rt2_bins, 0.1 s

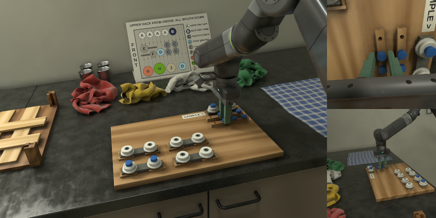R 682 172 906, 0 0 -100, 97 23 0, 25. Base. Camera -99 319 1375, 88 6 -48, 3 -100 -8

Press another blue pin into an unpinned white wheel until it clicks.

0 128 128 128 128 128 128 254 128 128 128
